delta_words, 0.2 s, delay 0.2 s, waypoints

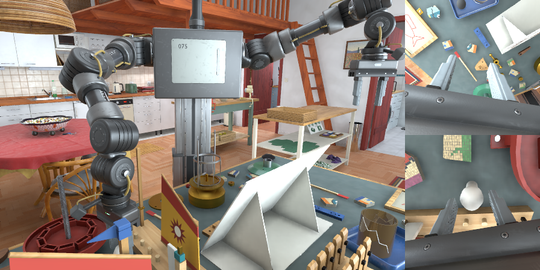R -205 423 544, 1 100 1, -78 0 62, 52. L 496 87 763, 0 100 0, -100 0 8, 52. Base. Camera 490, 0 24 97, 100 0 0

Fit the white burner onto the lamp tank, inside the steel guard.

R down 14 tipaway 0 L right 0 tipaway 0 B500500500
